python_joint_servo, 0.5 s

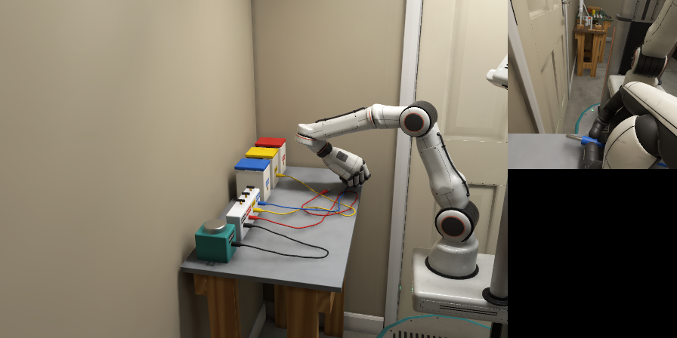R joints 18 19 92 -76 140 138, 412 -258 867, -16 -45 -88, -94 33 0, 0, tips 24 50 154, 26 78 156, 10 61 96, -14 58 85, -30 57 77. Torso joints 283. Base. Camera 282 1539 1624, 27 -89 -36, -96 -27 -4
arm.servo_j([0.310, 0.327, 1.605, -1.334, 2.435, 2.411])
arm.gripper.move(0.000)
arm.move_thumb(0.024, 0.050, 0.154)
arm.move_index(0.026, 0.078, 0.156)
arm.move_middle(0.010, 0.061, 0.096)
arm.move_ring(-0.014, 0.058, 0.085)
arm.move_little(-0.030, 0.057, 0.077)
torso.move(0.283)
base.move(0.000, 0.000, 0.000)

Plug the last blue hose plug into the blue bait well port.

arm.servo_j([0.199, 0.235, 1.571, -1.489, 2.436, 2.157])
arm.move_thumb(0.026, 0.061, 0.149)
arm.move_index(0.028, 0.068, 0.151)
arm.move_middle(0.010, 0.063, 0.090)
arm.move_ring(-0.015, 0.060, 0.080)
arm.move_little(-0.030, 0.059, 0.073)
